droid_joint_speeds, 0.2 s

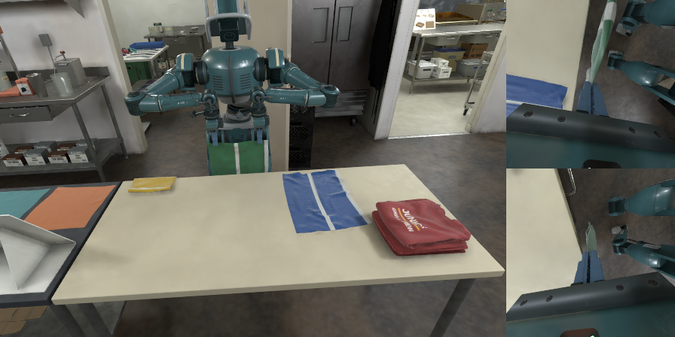R joints 79 34 -89 129 80 -92 4, 310 -87 946, 0 0 -100, -100 -1 0, 2. L joints 72 39 -80 129 79 -98 -2, 319 114 950, -1 1 -100, -100 0 1, 3. Torso joints 423. Base. Camera 1466 78 1524, -85 0 -53, 3 100 -5

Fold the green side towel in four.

[-0.04, 0.00, -0.04, -0.01, -0.07, 0.03, 0.00, 1.00, -0.05, 0.01, -0.04, 0.00, -0.07, 0.03, -0.01, 0.95, 0.000, 0.000, 0.000, 0.00]
